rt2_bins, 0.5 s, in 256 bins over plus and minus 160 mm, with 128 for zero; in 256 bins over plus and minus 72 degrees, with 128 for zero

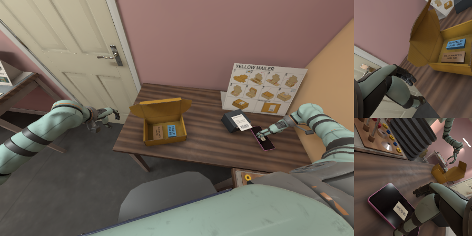R 269 -603 847, 6 0 -100, 5 100 0, 81, tips 13 -11 103, 18 88 104, 4 90 106. L 465 195 975, 0 0 -100, -83 56 0, 38, tips 13 -14 104, 17 -64 106, 3 -65 105. Base. Head -14 52. Camera 87 -20 1454, 56 -15 -81, -24 -97 1

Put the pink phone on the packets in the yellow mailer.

0 129 128 101 129 130 127 43 128 136 129 128 117 129 128 118 128 128 128 128 128 128 128 134 128 128 128 128 128 128 128 128 128 128 128 128 128 128
